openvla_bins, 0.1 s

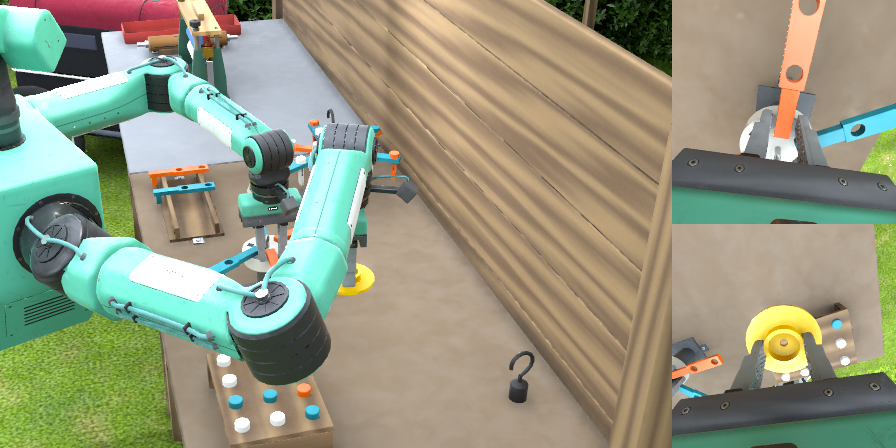R 17 71 1467, 0 87 50, 10 50 -86, 42. L -121 54 1773, -1 88 48, -96 12 -24, 28. Base. Camera 1038, 1 -87 -49

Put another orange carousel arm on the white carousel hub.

128 128 128 128 128 128 75 128 125 127 128 128 128 64 128 128 128
